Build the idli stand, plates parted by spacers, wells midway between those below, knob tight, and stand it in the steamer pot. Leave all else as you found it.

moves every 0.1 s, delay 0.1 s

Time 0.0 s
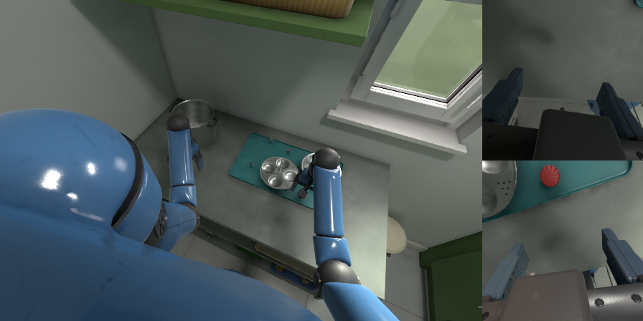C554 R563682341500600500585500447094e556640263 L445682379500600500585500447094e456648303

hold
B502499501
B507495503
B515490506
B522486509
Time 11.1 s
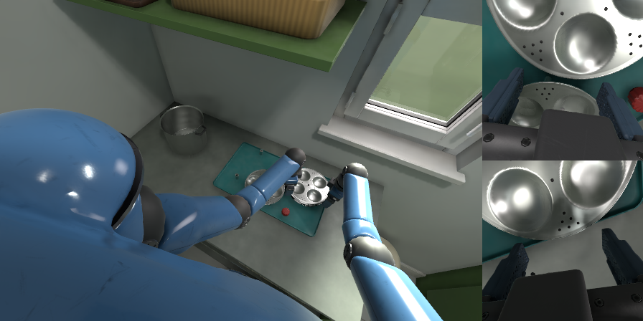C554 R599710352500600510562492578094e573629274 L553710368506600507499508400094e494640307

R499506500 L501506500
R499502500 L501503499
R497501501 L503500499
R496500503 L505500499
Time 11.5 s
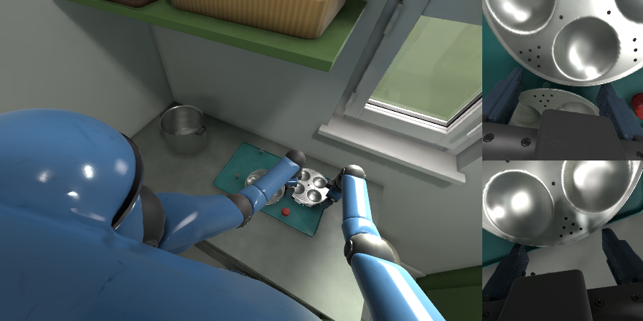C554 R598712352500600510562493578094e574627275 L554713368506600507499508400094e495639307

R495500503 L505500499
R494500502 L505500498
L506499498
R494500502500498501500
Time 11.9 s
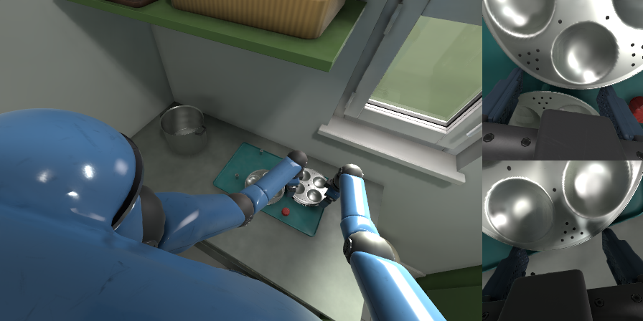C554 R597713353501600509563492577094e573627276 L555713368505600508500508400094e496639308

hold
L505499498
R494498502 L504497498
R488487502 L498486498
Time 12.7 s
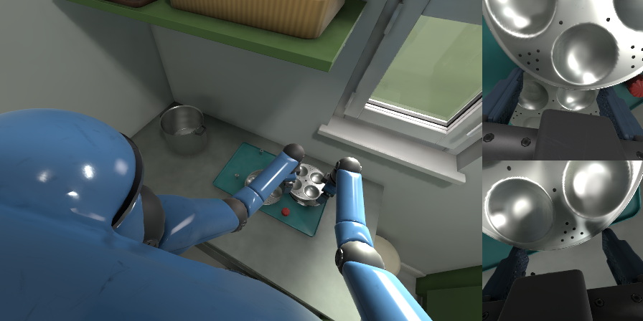C554 R590701353501600509564492577094e569632272 L548701368505600508501508400094e492642305

R461463502 L471463498
R457468503 L467468499
R454473503 L463473499
R450481502 L460481498
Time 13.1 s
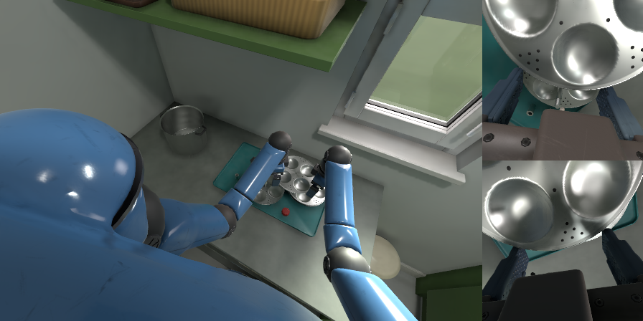C554 R575686353502600509564492577094e562635269 L532686368505600508502508400094e484646302

R447488502 L457488498
R446495502 L456496498
R450500502 L459501498
R460503502 L470504498
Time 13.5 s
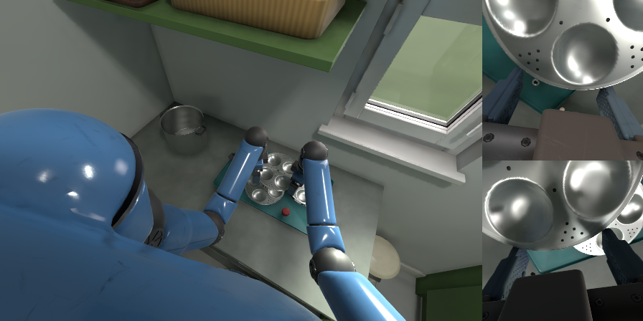C554 R555682353502600509564492577094e554636269 L512682368505600508501508400094e475649297

R472504502 L481505498
R483502502 L493503498
hold
hold
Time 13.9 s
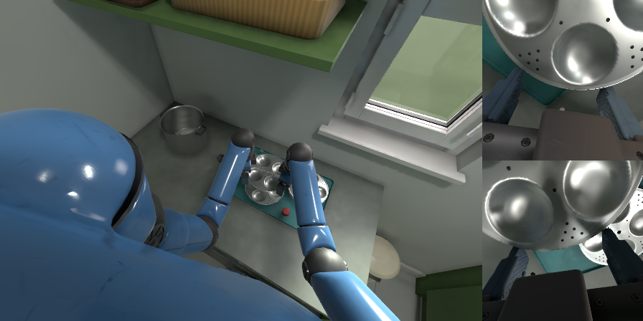C554 R546684353502600509564492577094e549636269 L504684368505600508502508400094e471651294

R495503501 L504504497
R494508501 L504509497
R494509501 L504510497
R495510501 L504511497
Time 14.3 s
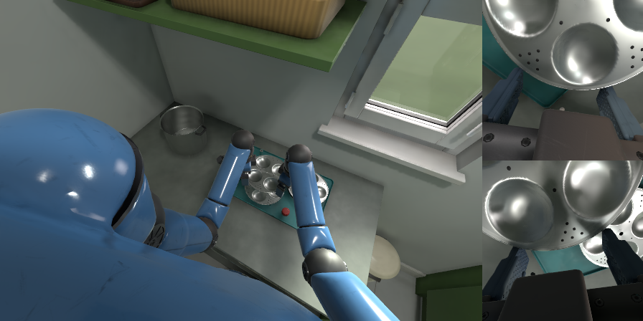C554 R546687353501600509564492577094e549636269 L504687368504600508502508400094e470651293

R495517501 L505518497
R495525502 L505525497
R495531502 L505531497499502498500
R495532502 L504534497
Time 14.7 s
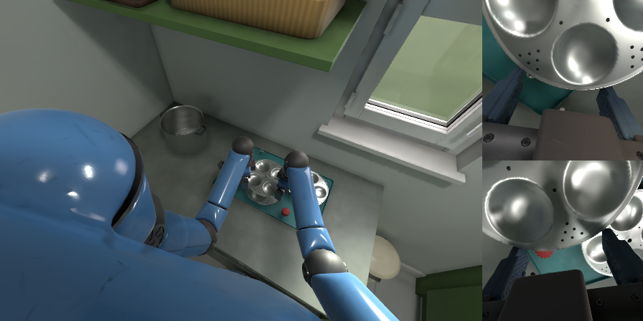C554 R546698353501600508563493577094e549636268 L504698368504600508502508400094e469652291

R495527502 L504529497
R495518502502497501500 L504519498
R498508501 L502509499
R501501499 L498502499
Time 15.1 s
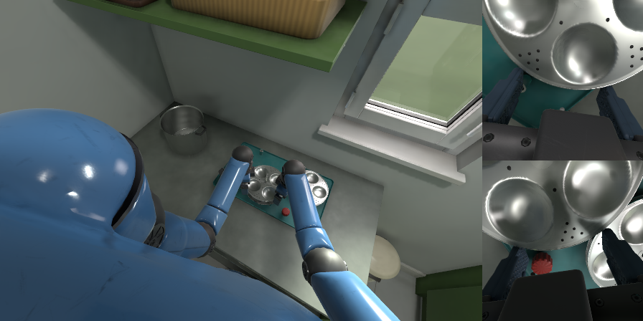C554 R546707353501600509563492577094e549636269 L504707368505600507502507400094e469652290

R505499496 L493499499
R509500493 L489499500
R506499495 L493500500
R502499498
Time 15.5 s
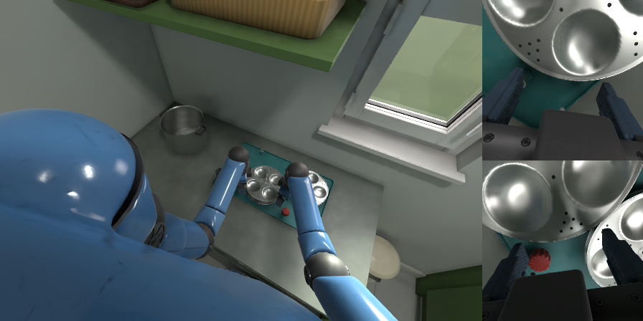C554 R548707352500599510562492578094e550638267 L500707368506600507500507400094e468652290

hold
hold
R511493499499502501500 L497491507500499497500
R524486497499504501500 L496482516500498494500
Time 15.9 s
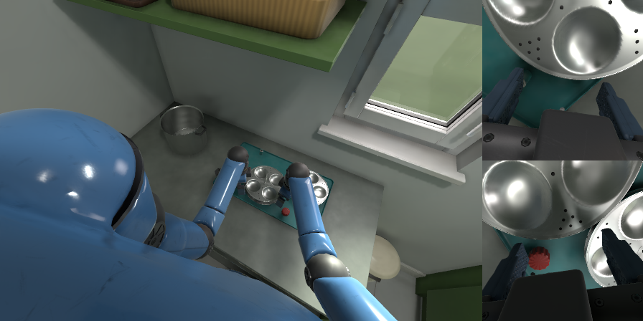C554 R549707351500600510562492578094e551638266 L500707368507600507500507400094e468652289

R534481496499506501500 L505479528499497491500
R539478495499507502500 L516479537499497489460
R542476496499508502500 L523479542499497489460
R542476496498508501500 L526481543500497489460
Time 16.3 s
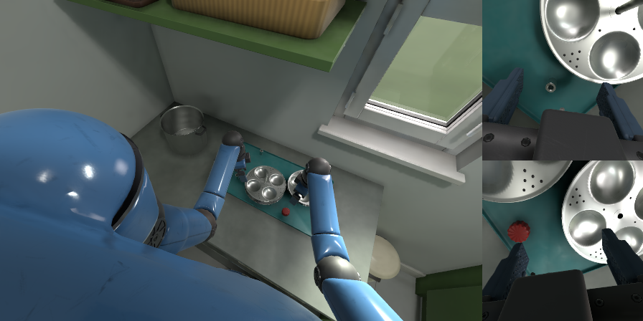C554 R567696349498600508570495571094e558639265 L505697384523597506506505400094e470648304

R542476496498507501500 L527480543500498489500
R541476495499507501500 L527480542500498489460
R539477495499507501500 L526479542500497488467
R536479496499507501500 L525478542500497487500
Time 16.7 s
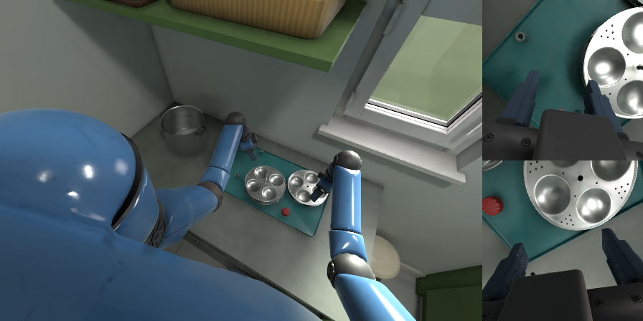C554 R583687347497600507577498564094e564637266 L516689401537593507510503401051e473641318

R527484497499505501500 L523477541500498487500
R518489498499503501500 L521478537500498488500
R508495499 L516483528500498491500
L510488519500499494500
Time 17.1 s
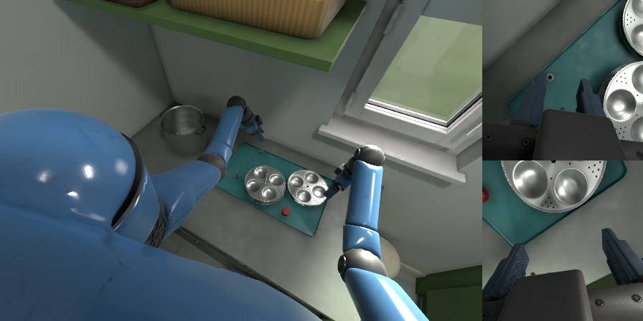C554 R594681346496600506581500558094e570634268 L526679418553584508514500401040e476627334

R500499500 L505493509500499496500
hold
L500500500501500500500
L500500500
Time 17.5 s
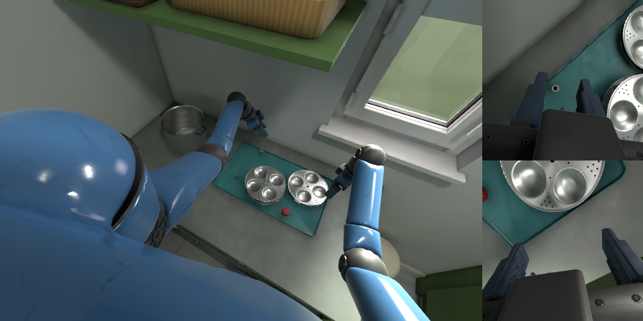C554 R594681347496600506581500558094e571634268 L528677422557582508515500401040e477622340

hold
R499504500e499505499 L500504500e500504500
R499510500e499511499 L500510500e500511500
R500517499e500518500 L500516499e500518500
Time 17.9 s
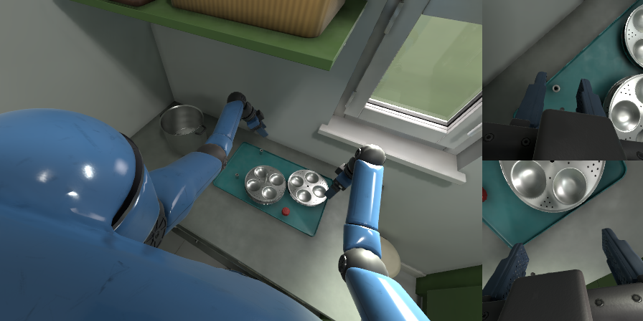C554 R594681347496600506581500558094e571633268 L528678422557582508514500401040e476621340

R500522500e500521499 L500522500e500520500
R500527500e499522499 L500527500e500520501
R500524500e500521499 L500524500e500520501
R500520499e500521500 L500520500e500520500
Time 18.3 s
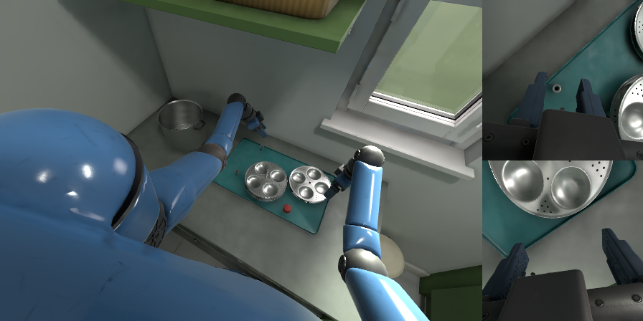C554 R594683346496600506581500558094e571633268 L528679422557582508514500401040e476620340

R500519499e500520500 L500519500e500520500
R500519499e500520500 L500519499e500520500
R500519500e500520500 L500519500e500520500
R500520500e500521500 L500519500e500521500
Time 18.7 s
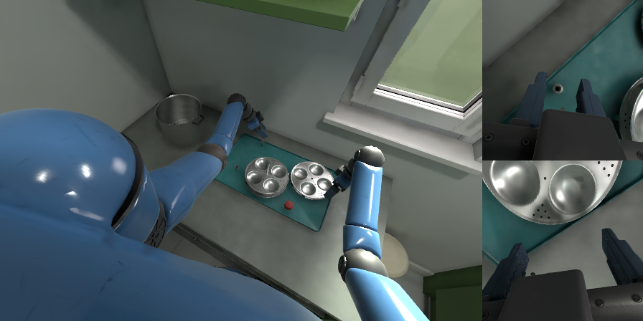C554 R594683346496600506581500558094e571633268 L528679422557582508514500401040e477620340

R500520500e500521500 L500519500e500521500
R500517500e500520500 L499517500e500521500
R500512500e500518501 L499512500e500520499
L500505499
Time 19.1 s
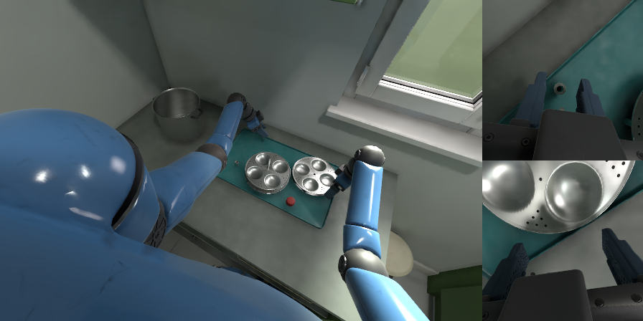C554 R594682346496600506581500558094e571633268 L528678422557582508514500401040e476620340

hold
hold
hold
hold
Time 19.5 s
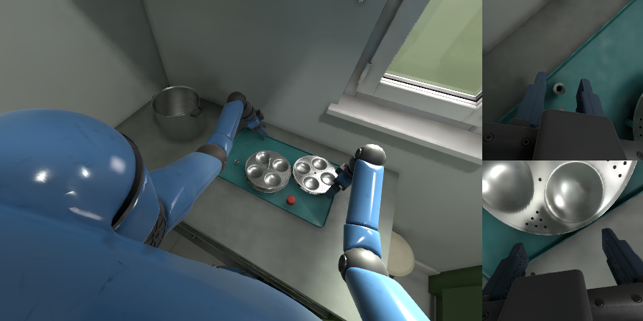C554 R594681347496600506581500558094e571634268 L528677422557582508514500401040e477622340

L500509500
L499518500
L499520500
L499517500
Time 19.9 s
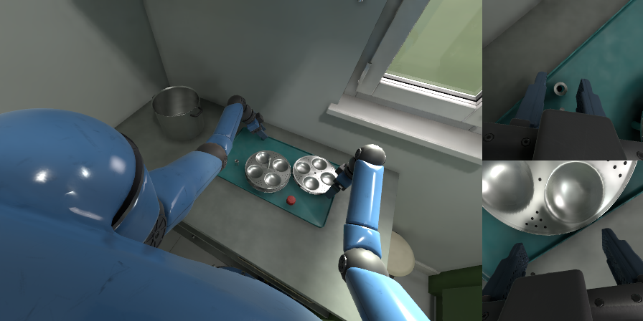C554 R594681346496600506581500558094e571634268 L528682422557582508514500401040e477621340

L500510500
L500503500
hold
L500500499500500500460
hold
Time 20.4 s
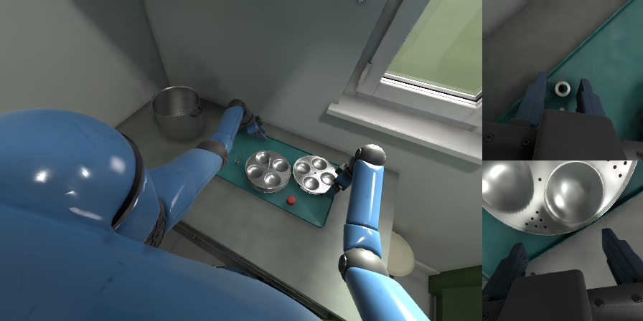C554 R594681347496600506581500558094e571634268 L528686422557582508514500401040e477619341

L500500500
hold
hold
hold
hold
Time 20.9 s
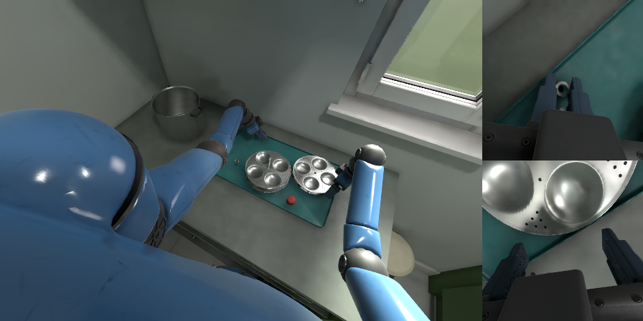C554 R594681346496600506581500558094e571634268 L528686422557582508514500401017e477619341

hold
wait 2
L500490490
L500480480
L499473472
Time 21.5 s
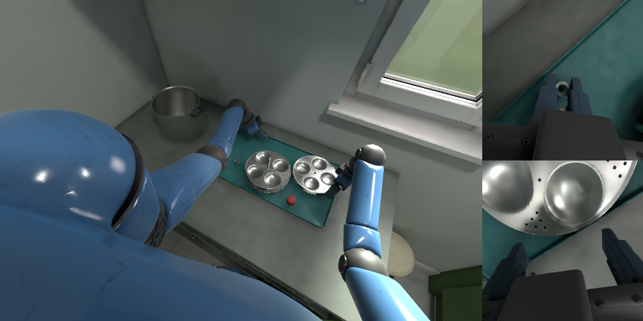C554 R594681346496600506581500558094e571634268 L528683419557582509515500401017e476622339

L499467466
L500465463
L500464463
L500464463
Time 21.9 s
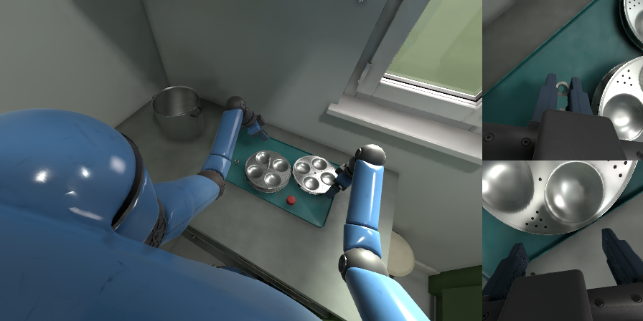C554 R594681347496600506581500558094e571634268 L528669405557582509515501401017e475635325

L501465462
L501469459
L501473456
L502479455
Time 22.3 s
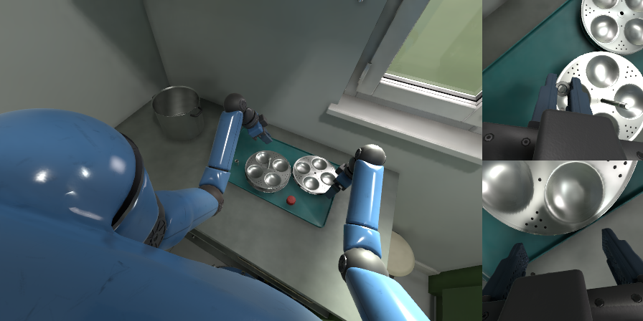C554 R594681346496600506581500558094e571634268 L528654388557582509515501401017e474642315

L502486455
L501494463
L501498474
L501500486
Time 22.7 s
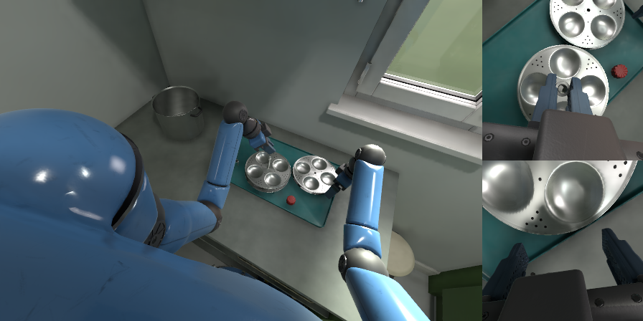C554 R594681347496600506581500558094e571634269 L528649371557582509515501401017e473647305

L500501495
L500500499
hold
hold
hold
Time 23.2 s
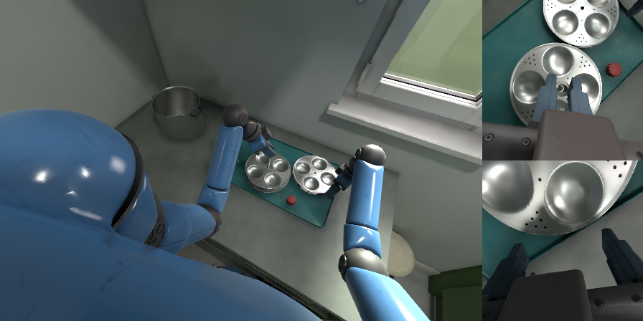C554 R594681347496600506581500558094e571634268 L528649368557582508514500401017e472648303

L500503500
L501507499
L501510499
L500511500
L499518500
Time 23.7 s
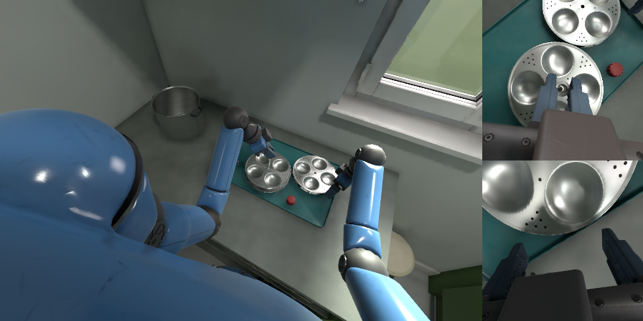C554 R594681346496600506581500558094e571634268 L529653368557582508514500401017e472649301

L500525500
L500530500
L500531499
L500525499
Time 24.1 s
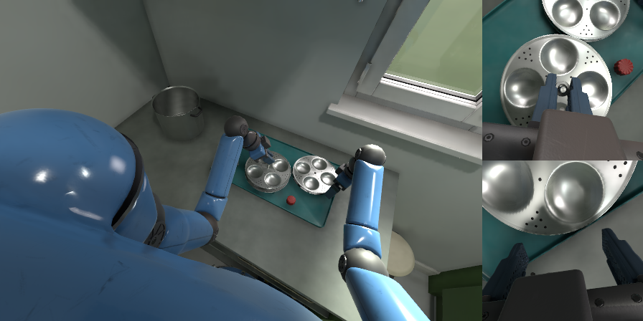C554 R594681347496600506581500558094e571634268 L529663368557582508514500401017e470650297

L500517500500500500523
L500508500
hold
hold
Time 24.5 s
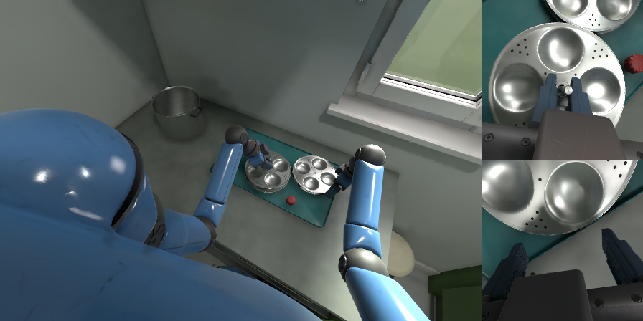C554 R594681347496600506581500558094e571634268 L529671368557582508514500401017e469651294

hold
hold
hold
hold
L512491501502504502500
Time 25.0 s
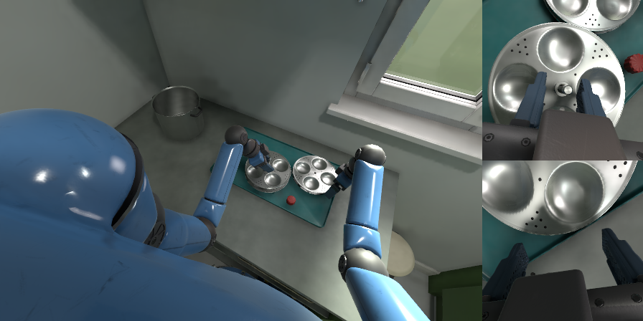C554 R594681347496600506581500558094e571634268 L529671368557582508514500401040e469651294

L524482503503509504500
L531476506504514505500
L534474508504516506540
L531476510504517507540
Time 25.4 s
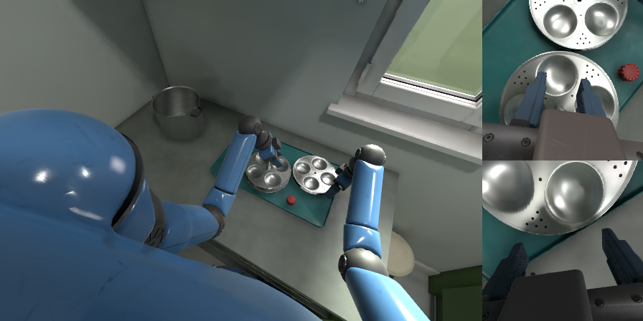C554 R594681347496600506581500558094e571634268 L540663370553585503498505400040e475648302

L526480512503517508540
L521486515503516508540
L519492517503516508540
L517501519503516509540
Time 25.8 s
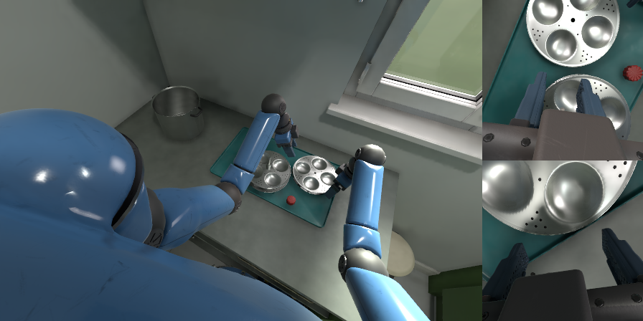C554 R594681347496600506581500558094e571634268 L551655376542591496472508404040e487638316

L517509519503515510540
L517517518503515510535
L516522517504516509500
L514526514505516508500
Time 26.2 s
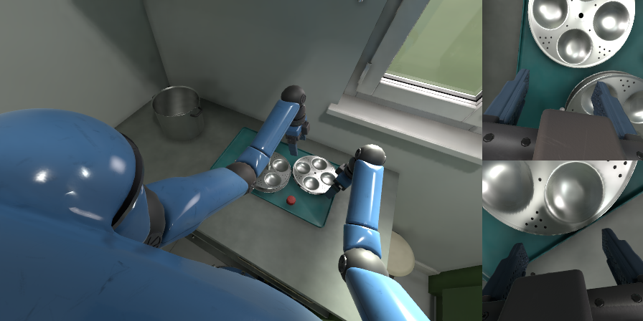C554 R594681346496600506581500558094e571634268 L558661384526596491448506415086e498626326

L512529511505515508500
L508531507505516508500
L506530505504516507500
L502526502504514506500
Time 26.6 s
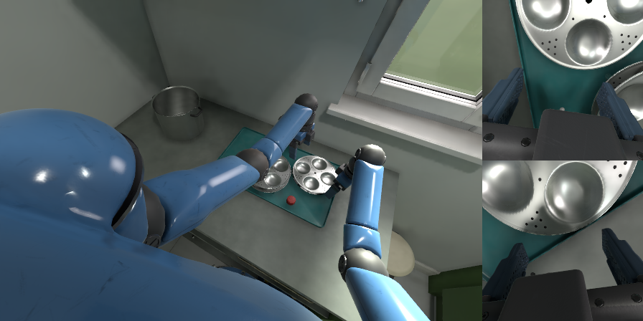C554 R594681347496600506581500558094e571634268 L563674389511599492428503431094e506616330

L500520500503512505500
L499512499502507503500
hold
L500500500
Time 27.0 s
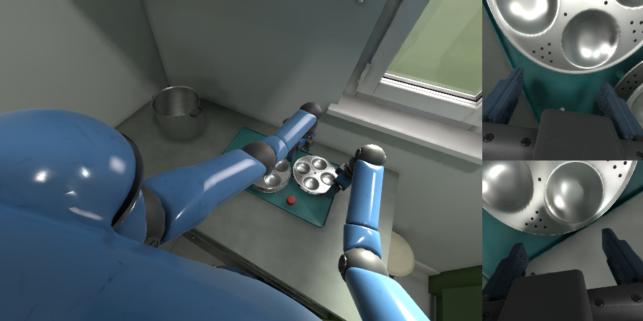C554 R594681346496600506581500558094e571634268 L563681389504600494418500442094e510610331

hold
hold
R499505501 L501505499
R498510501 L501510498
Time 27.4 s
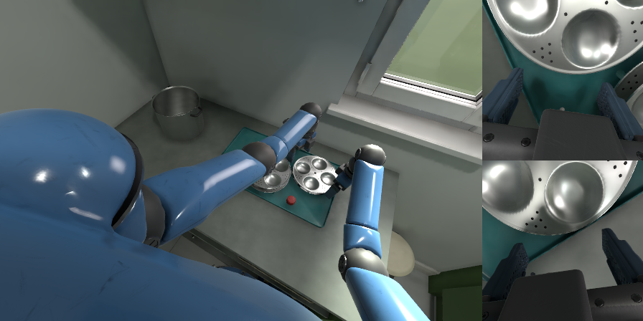C554 R594681347496600506581500558094e571634268 L564681389504600495419500442094e511610331

R498512501 L501510498
R499510501 L501509498
R499506501 L501506499
R499503501 L501503499
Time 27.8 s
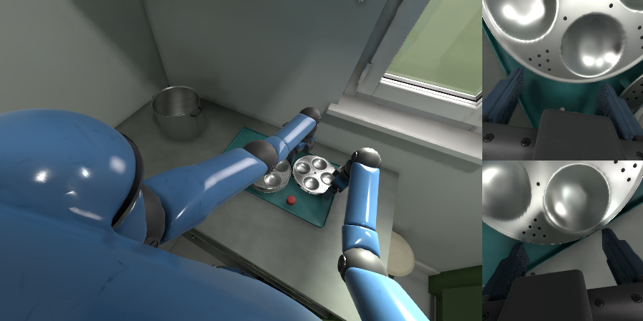C554 R593686347496600506581500558094e570634268 L564686388504600495419500442094e512608332

R498501502 L502501497
R497500504 L503500495
R496499505 L503500495
R496499504 L503500495
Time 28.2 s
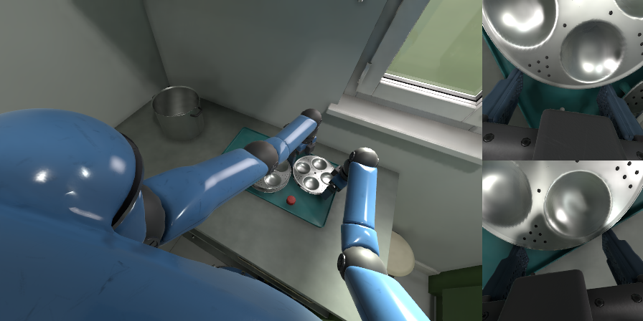C554 R593687349496600506581500558094e570634269 L565686387504600495419500442094e512609331

R497499503
R497499503
L503500496499500499500
hold
L503499496
R497495503e499496500 L503495496e501497499
